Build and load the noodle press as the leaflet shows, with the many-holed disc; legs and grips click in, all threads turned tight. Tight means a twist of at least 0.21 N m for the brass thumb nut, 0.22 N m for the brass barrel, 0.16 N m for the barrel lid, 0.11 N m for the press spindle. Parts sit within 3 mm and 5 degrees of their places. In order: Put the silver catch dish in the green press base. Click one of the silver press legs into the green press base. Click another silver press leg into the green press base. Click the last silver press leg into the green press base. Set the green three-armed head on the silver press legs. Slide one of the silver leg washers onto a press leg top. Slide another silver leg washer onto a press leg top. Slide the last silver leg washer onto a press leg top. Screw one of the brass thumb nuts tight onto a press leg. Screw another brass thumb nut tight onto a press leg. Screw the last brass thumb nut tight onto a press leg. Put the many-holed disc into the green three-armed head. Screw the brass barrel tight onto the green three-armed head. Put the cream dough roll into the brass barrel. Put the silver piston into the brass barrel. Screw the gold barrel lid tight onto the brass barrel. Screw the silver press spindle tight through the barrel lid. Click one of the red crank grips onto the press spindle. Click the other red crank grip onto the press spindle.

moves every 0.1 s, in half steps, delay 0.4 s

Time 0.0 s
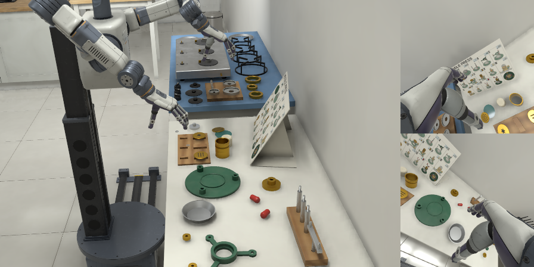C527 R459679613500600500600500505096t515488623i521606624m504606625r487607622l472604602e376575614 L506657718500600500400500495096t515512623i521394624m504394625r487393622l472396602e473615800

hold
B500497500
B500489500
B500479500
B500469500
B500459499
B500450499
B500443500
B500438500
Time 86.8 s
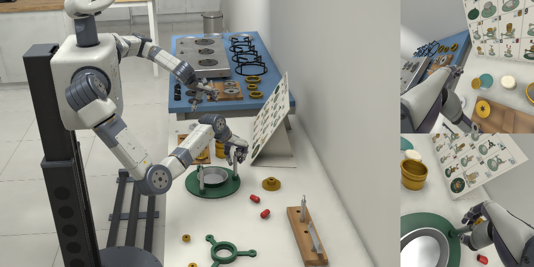C527 R518735643501600497583501556027t516525624i525566625m505567625r490542557l478541552e449705566 L489717728500600500433500425096t515528614i521378614m504377615r488378612l471381591e417656771

R500442500t500499500i500501500m500501500
R509438491r500500502l500500502
R519434476r500499501
R540442446r500499501
R561460416502502500500
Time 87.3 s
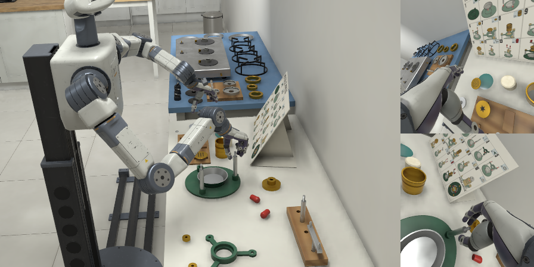C527 R518727643502600497583500556030t515524624i524569625m506569625r490541564l478540557e452704567 L489717728500600500433500425096t515528614i521378614m504377615r488378612l471381591e417656771

R575476395l501499501
R580484390502500502500
R582488386
R582492388
R580496390502500500500
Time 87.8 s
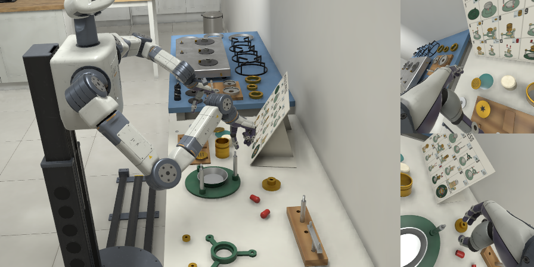C527 R525712635502600497583500556032t515524624i524570625m506570625r490540566l478540559e458698562 L489717728500600500433500425096t515528614i521378614m504377615r488378612l471381591e417656771

R582498386
R580500388
R580504390500502500500
R573514399
R563526412
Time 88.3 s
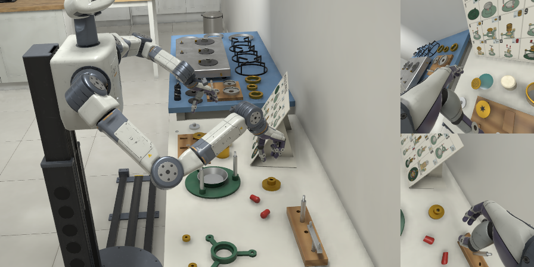C527 R549709602500600499583501555032t515524624i524570625m506570625r490540566l479539560e463688550 L489717728500600500433500425096t515528614i521378614m504377615r488378612l471381591e417656771

R544544440
R521556472500500498500
R505548492
R500524500
hold
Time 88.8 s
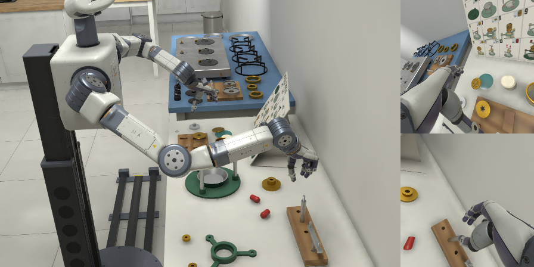C527 R569712574499600500584501555032t515524624i524570625m506570625r490540566l479539560e471676548 L489717728500600500433500425096t515528614i521378614m504377615r488378612l471381591e417656771

hold
hold
R500502500
R498512500
R496526500
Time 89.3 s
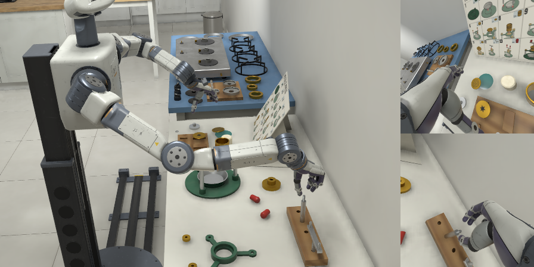C527 R572720570500600500584500555032t515524624i524570625m506570625r490540566l479539560e472676550 L489717728500600500433500425096t515528614i521378614m504377615r488378612l471381591e417656771

R498548500
R500562500
R500554500
R500534500500502500500
R500520500
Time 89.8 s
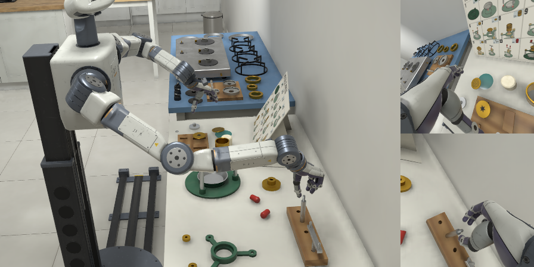C527 R571723570500600500584500555032t515524624i524570625m506570625r490540566l479539560e471677551 L489717728500600500433500425096t515528614i521378614m504377615r488378612l471381591e417656771

R498514500500500500500
hold
hold
Rt500505500i499496500m500496500
hold
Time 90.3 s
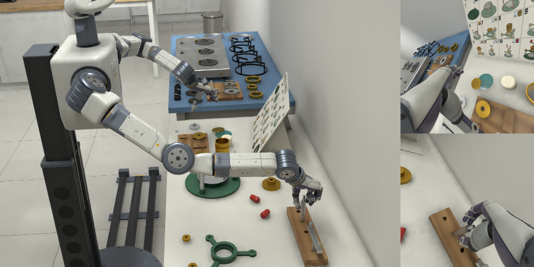C527 R571735570500600500584500554032t515524624i524570625m506570625r490540566l479539560e472679554 L489717728500600500433500425096t515528614i521378614m504377615r488378612l471381591e417656771

Rt500505500i500496500m500496500
Rt500505500i500496500m500496500
Rt500504500i500496500m500496500
Rt500504500i500496500m500496500
Rt500504500i500496500m500496500
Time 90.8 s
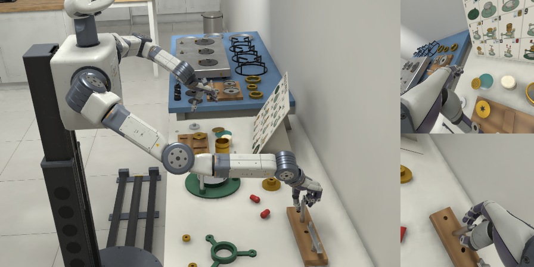C527 R571736570500600500584500555026t515527624i523567625m506567625r490540566l479539560e472679554 L489717728500600500433500425096t515528614i521378614m504377615r488378612l471381591e417656771

Rt500505500i500496500m500496500
Rt500505500i500496500m500496500
Rt500500499i500496500m500495500
Rt500502499i500499500m500499500
Rt501510497i499497499m500497498r500500499l500501499
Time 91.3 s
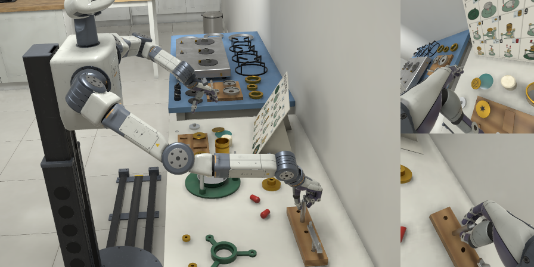C527 R571736570500600500584500555014t515533625i524562625m506562625r490540566l479539560e472679554 L489717728500600500433500425096t515528614i521378614m504377615r488378612l471381591e417656771

Rt502519494i499495498m499495497r500500497l500500497
Rt502522492i498492497m499492496l501500497
Rm499491496r500500497l501500497
Ri498490496r500500497l501501497
Rt501518493
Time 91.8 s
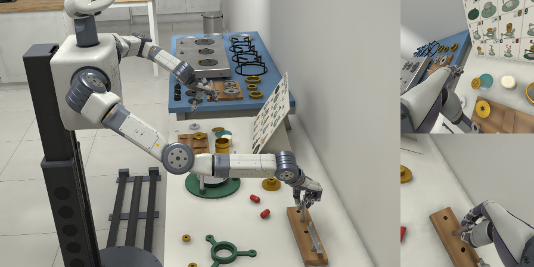C527 R571736570500600500584500555010t515534624i524558625m506559625r490540566l479539560e472679554 L489717728500600500433500425096t515528614i521378614m504377615r488378612l471381591e417656771

Rr500500497l500500498
Rm500490496r500500497l500500498
R500496500
R500476500i498491497r500501498l500501498
R498454502
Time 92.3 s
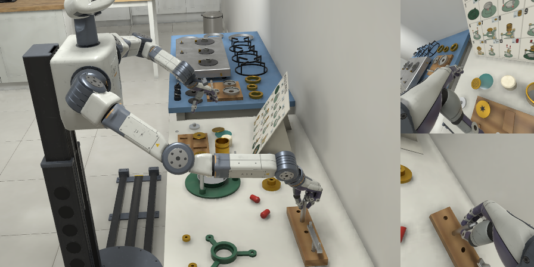C527 R571736570500600500584500555007t516537624i523558625m505559625r490540561l479540555e472679554 L489717728500600500433500425096t515528614i521378614m504377615r488378612l471381591e417656771

R484440516
R466436537r499501499l500501499
R441450560
R421468582
R410482591r500501499
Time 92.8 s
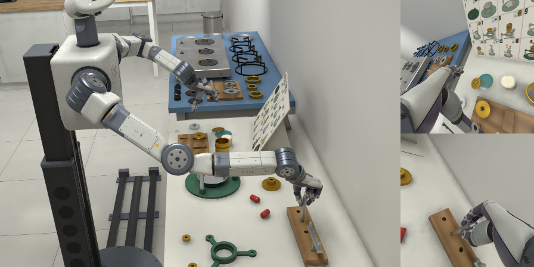C527 R571731570500600500584500554007t515537624i523558625m505559625r491541558l479540552e471679553 L489717728500600500433500425096t515528614i521378614m504377615r488378612l471381591e417656771

R410486593e459538490
R410490595
R410490595
R409492597502498502500
R410492593t500518493m500490495r500501499
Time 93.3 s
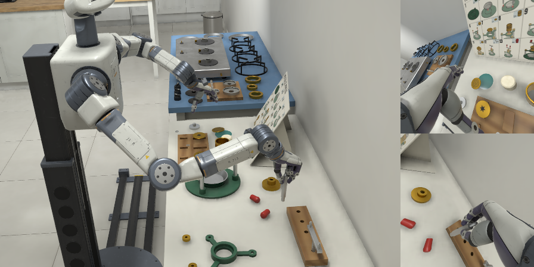C527 R554720587500600499584500554007t515537624i523558625m505559625r490542557l478541552e460689546 L489717728500600500433500425096t515528614i521378614m504377615r488378612l471381591e417656771

R412494593
R410496595500498500500
R412496593
R410496593
R410498593
